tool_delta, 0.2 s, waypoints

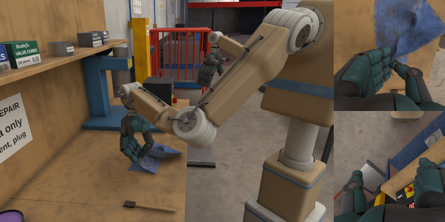R 299 368 1434, 0 100 0, -78 0 -63, 156, tips 0 -96 181, 43 93 184, 14 93 184, -14 93 184, -43 93 184. L -123 520 815, 5 100 0, 98 -5 -17, 0, tips 0 12 181, 43 -7 183, 14 -7 184, -14 -7 184, -43 -7 183. Camera 596, 0 38 93, 100 1 0

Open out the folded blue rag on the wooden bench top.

R500500500500500500500 L493480534492500503500t500472485i500511495m500511495r500511495l500510495
